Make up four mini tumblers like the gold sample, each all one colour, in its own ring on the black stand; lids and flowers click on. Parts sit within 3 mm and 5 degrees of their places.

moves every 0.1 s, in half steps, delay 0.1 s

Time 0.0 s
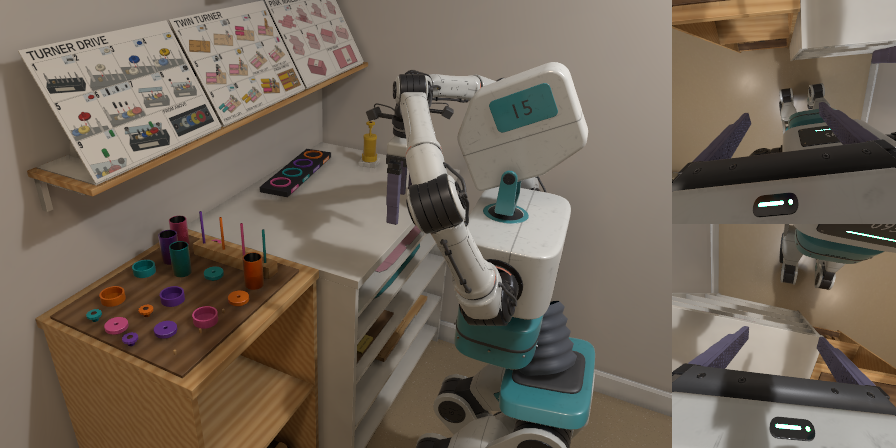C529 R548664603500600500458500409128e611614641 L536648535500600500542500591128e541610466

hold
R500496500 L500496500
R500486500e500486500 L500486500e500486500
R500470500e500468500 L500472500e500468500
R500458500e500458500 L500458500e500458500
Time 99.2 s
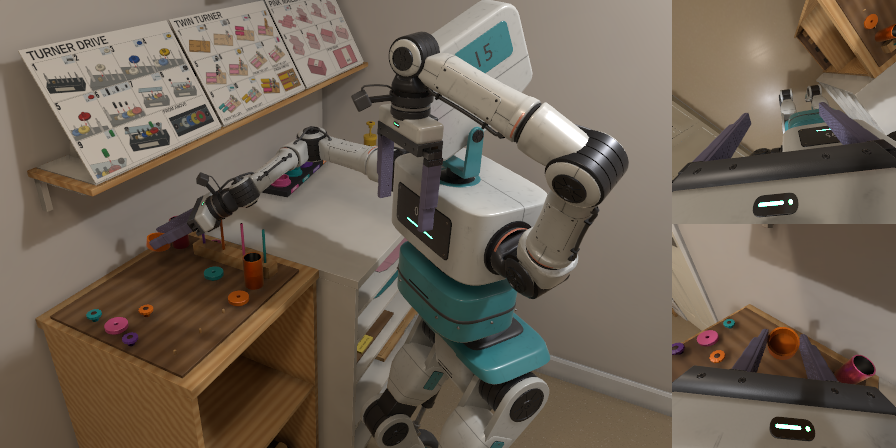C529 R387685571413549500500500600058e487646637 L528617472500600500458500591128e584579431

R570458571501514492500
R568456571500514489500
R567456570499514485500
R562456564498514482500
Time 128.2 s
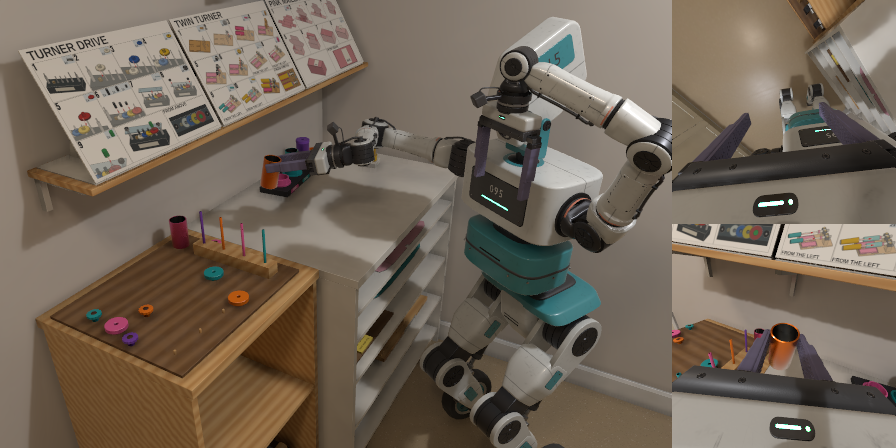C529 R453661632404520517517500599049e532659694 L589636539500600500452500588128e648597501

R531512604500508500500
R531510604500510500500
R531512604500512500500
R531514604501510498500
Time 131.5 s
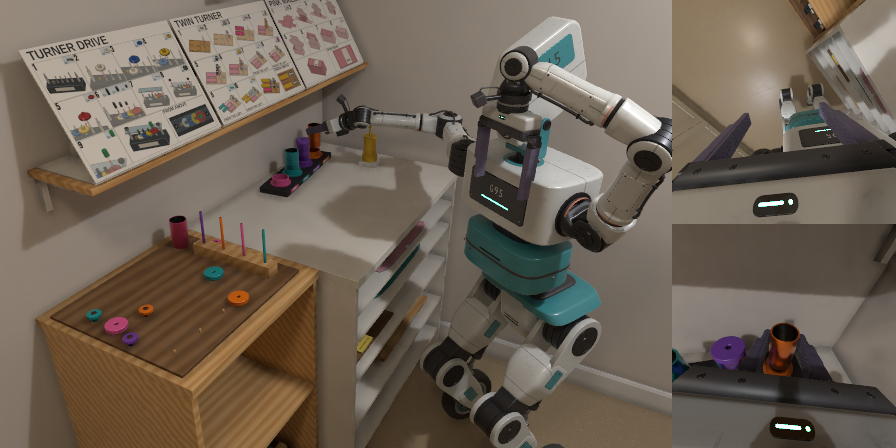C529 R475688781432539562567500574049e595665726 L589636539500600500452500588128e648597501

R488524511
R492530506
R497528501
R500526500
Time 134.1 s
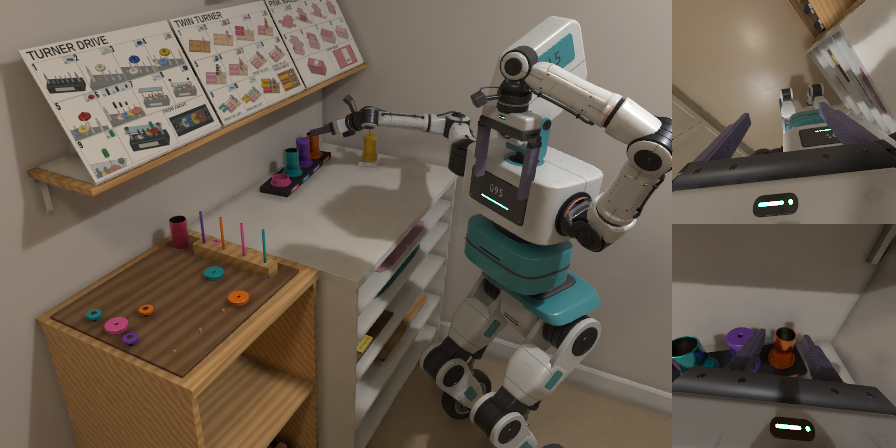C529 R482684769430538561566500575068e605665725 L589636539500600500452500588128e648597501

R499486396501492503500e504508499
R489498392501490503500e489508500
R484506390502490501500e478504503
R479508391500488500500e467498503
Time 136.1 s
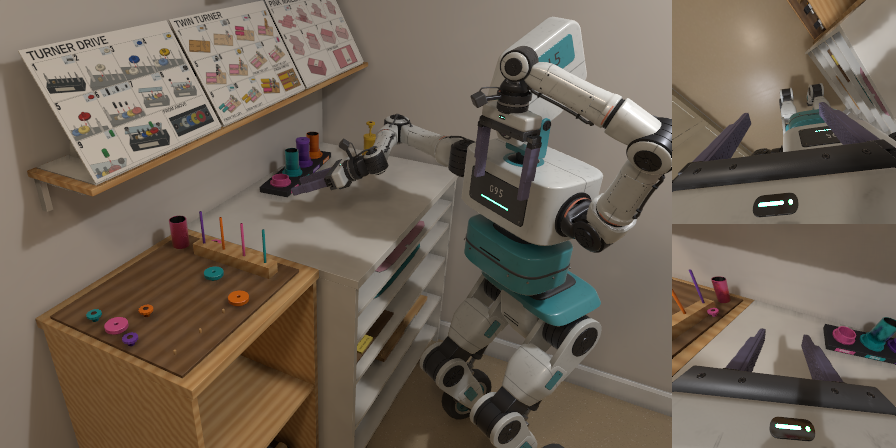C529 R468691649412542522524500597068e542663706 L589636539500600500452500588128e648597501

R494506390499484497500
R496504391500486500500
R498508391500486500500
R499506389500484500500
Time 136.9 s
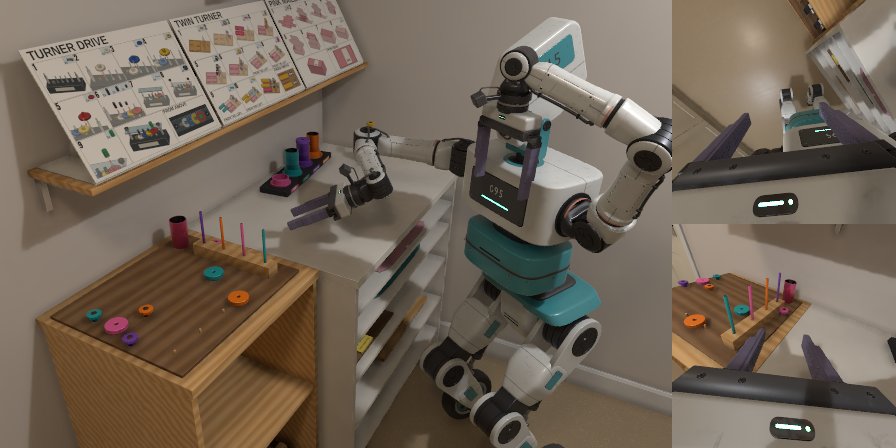C529 R466693600409542502503500600068e520662671 L589636539500600500452500588128e648597501

R487504392499484504500e482504426
R481506392499484504500e487504430
R476506394500484506500
R466508397500484506500
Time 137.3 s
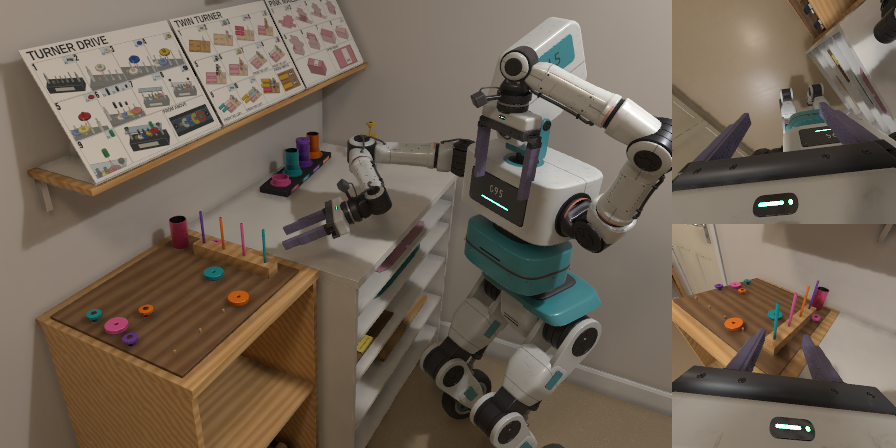C529 R463695576408539493492500600068e517663653 L589636539500600500452500588128e648597501

R457510400497484508500
R448516407497484508500
R441520416500484506500
R435526432498484506500
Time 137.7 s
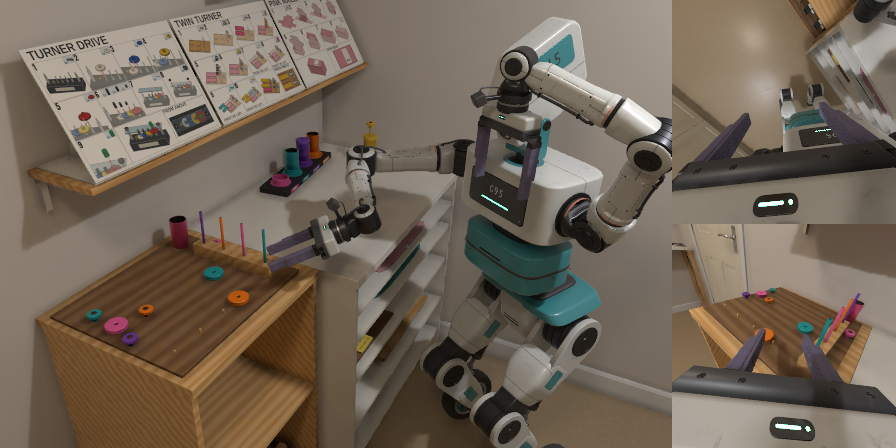C529 R453698554408534482481500598068e517666639 L589636539500600500452500588128e648597501

R437532450498486506500
R451532470499490504500
R467528484
R480518495499498502500
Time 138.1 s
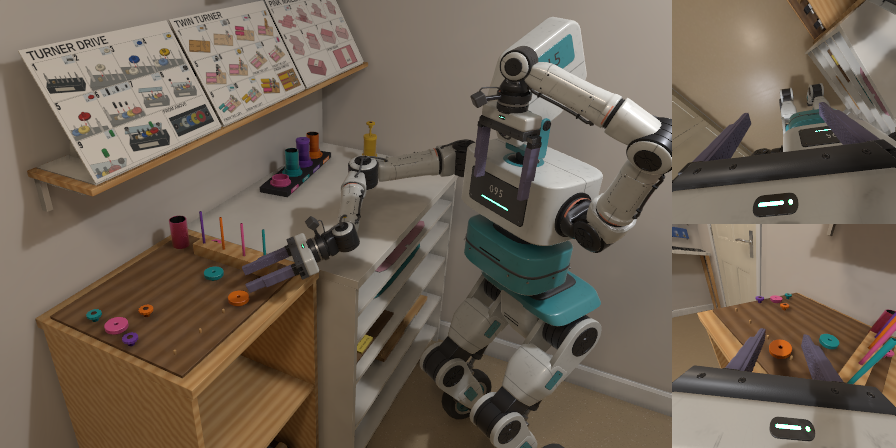C529 R441704544409532475474500596068e519671633 L589636539500600500452500588128e648597501

R489512500
R496506501
hold
hold
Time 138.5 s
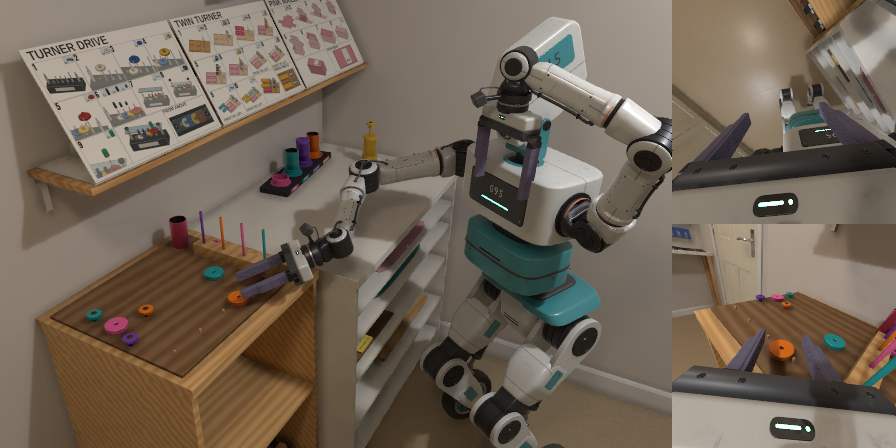C529 R439706543408531474473500596068e519672632 L589636539500600500452500588128e648597501

hold
hold
R494510498
R488520498
R489526496
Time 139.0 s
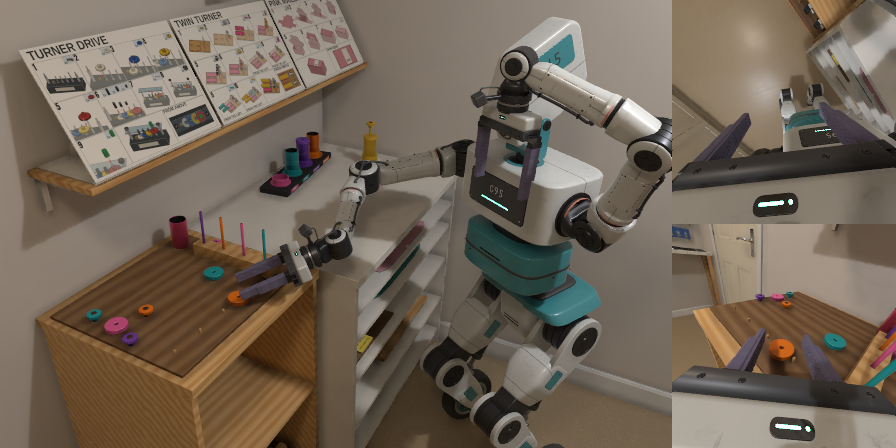C529 R438708543408531475473500596068e519672632 L589636539500600500452500588128e648597501

R491526497
R494522498
R496514499
R498508499
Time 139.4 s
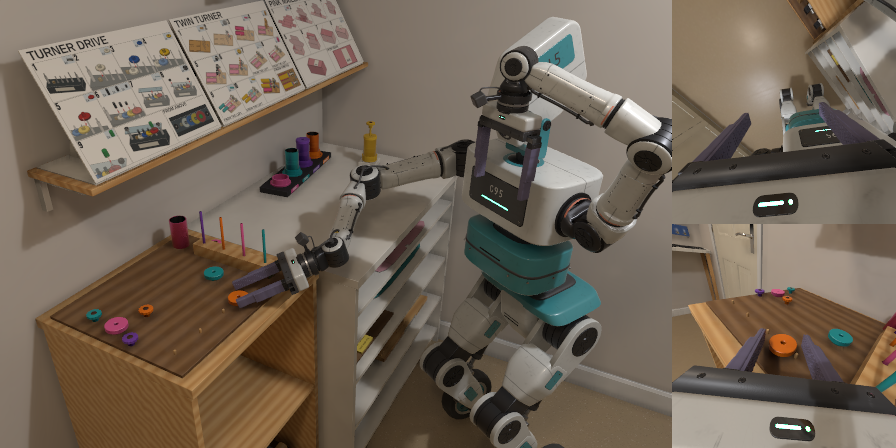C529 R436713543408531475473500596068e520675630 L589636539500600500452500588128e648597501

hold
R502500501
R502500501500498500472
hold
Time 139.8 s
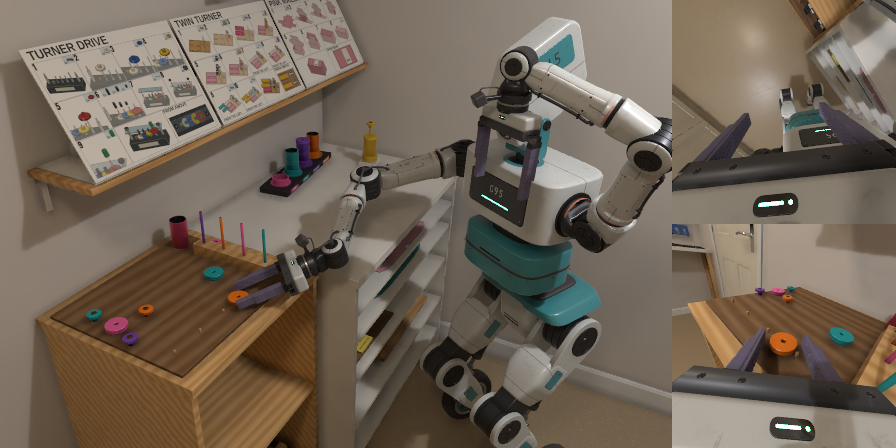C529 R436714543409531474473500596068e520676630 L589636539500600500452500588128e648597501

R498500499500500500500
hold
R500500500
hold
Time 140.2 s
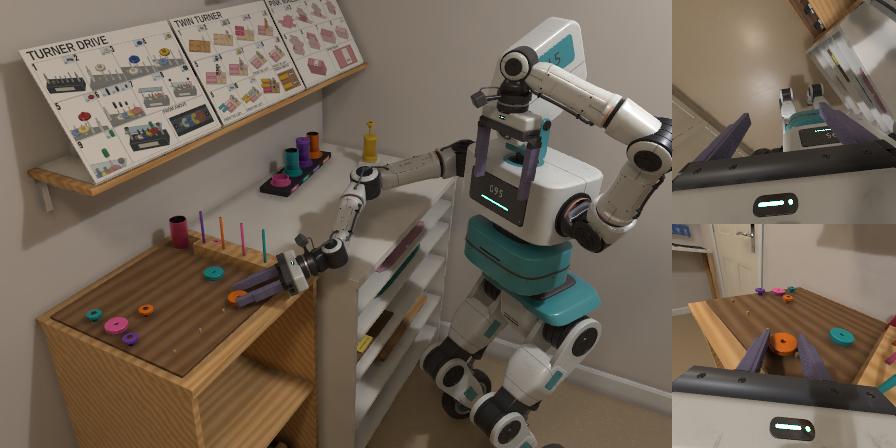C529 R436714543409531474473500596051e520676630 L589636539500600500452500588128e648597501

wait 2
R500478500
R500456500e494468504
R499434502e493458508
R501418504
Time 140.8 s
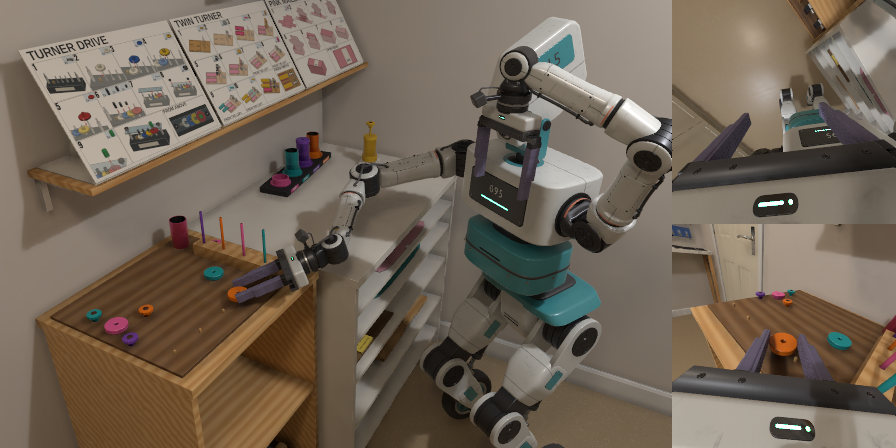C529 R436707543409531474472500596051e519670631 L589636539500600500452500588128e648597501

R502412520500504500500
R502414541500508500500
R505422565499510502500
R509430584499512502500
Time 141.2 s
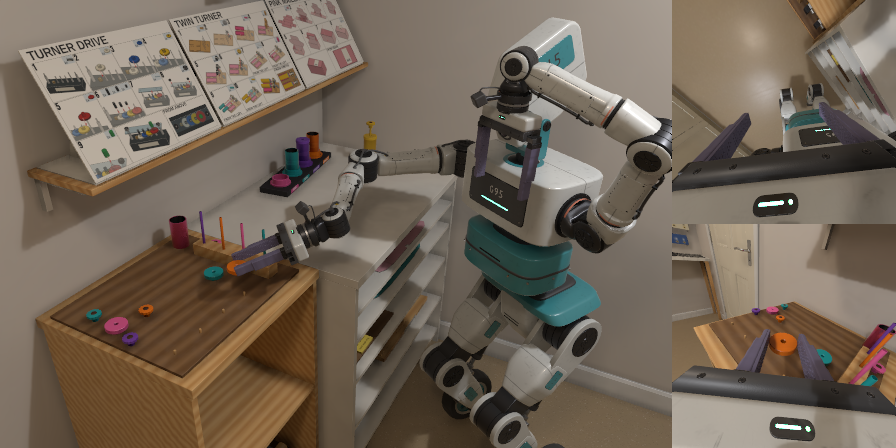C529 R437688549408531477476500597051e517661639 L589636539500600500452500588128e648597502

R511442595499514502500
R513452600499514502500
R516462605499516502500
R517468608501516503500e510480574
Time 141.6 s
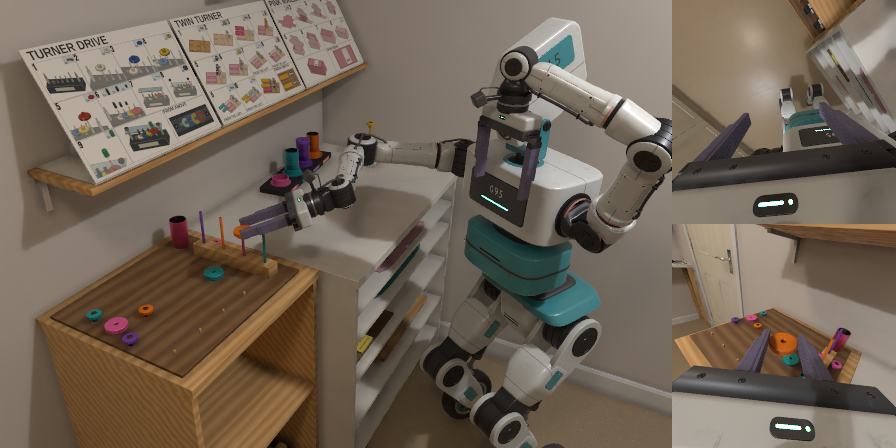C529 R440676570405529486485500599051e517657656 L589636539500600500452500588128e648597501

R517474608501516503500
R518480610499516502500
R520484611499516502500
R522486612501516503500
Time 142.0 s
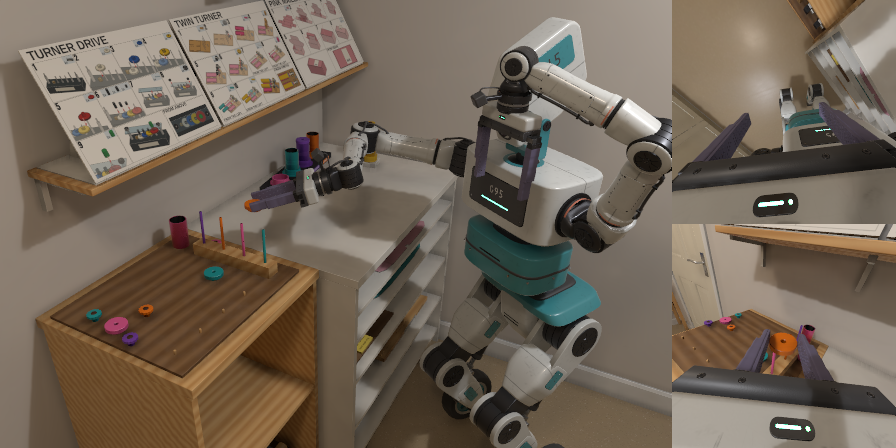C529 R443671591404527495495500600051e520655669 L589636539500600500452500588128e648597501

R522490612501516503500
R522492612499516502500
R524494612499514504500
R524494612501514503500
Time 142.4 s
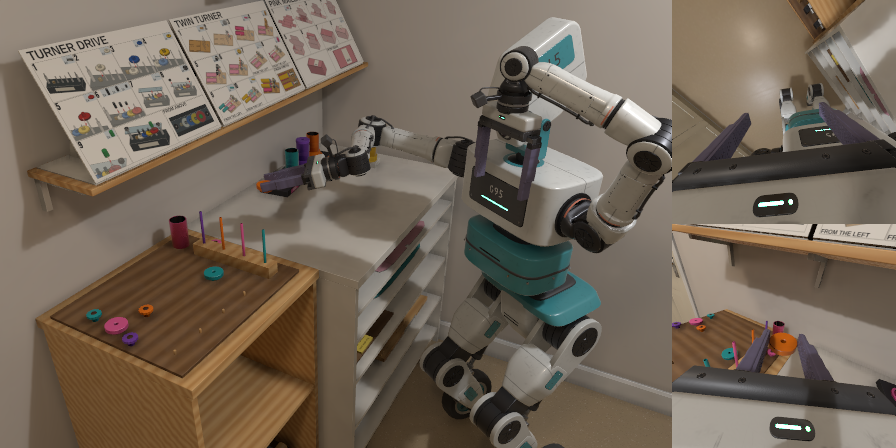C529 R449668619404525507507500600051e530657690 L589636539500600500452500588128e648597501

R525496610501516503500
R525498610501516503500
R527498611501516503500
R527498611501516503500
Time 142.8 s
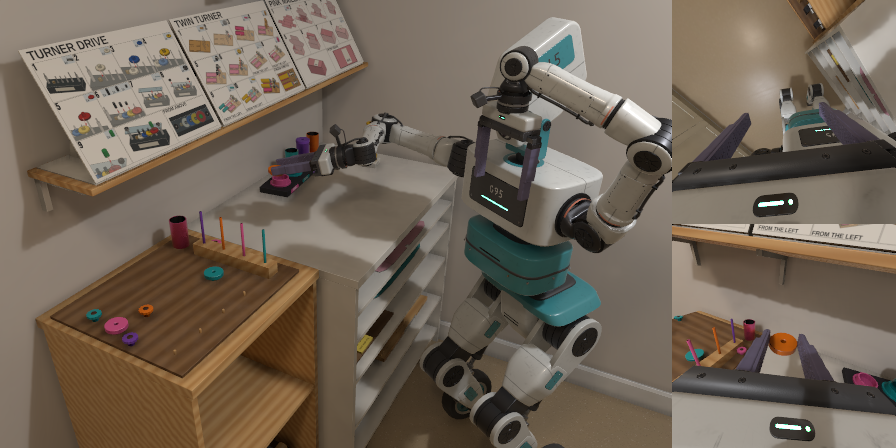C529 R455667644404523518518500598051e542660706 L589636539500600500452500588128e648597501

R527498611501514503500
R525498610499514502500
R527498609500514500500
R527500609502514501500
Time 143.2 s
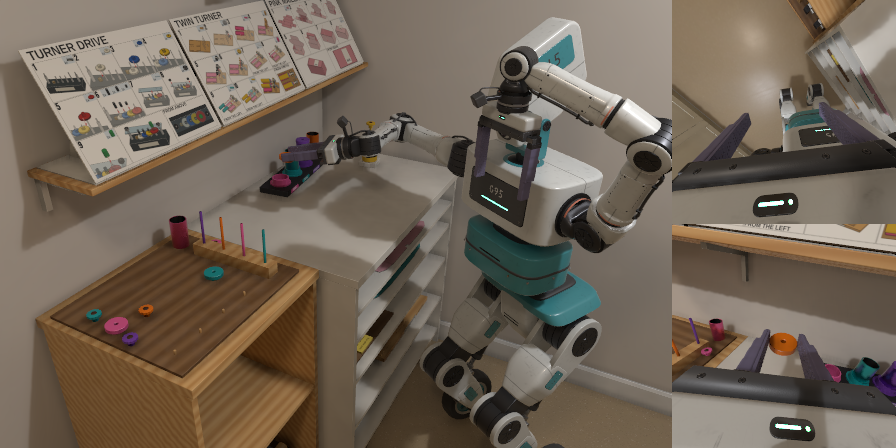C529 R461666669406522528529500596051e559664717 L589636539500600500452500588128e648597501

R527498609501516503500e582526533
R529498610500516500500
R529498610500516500500
R527500609500514500500
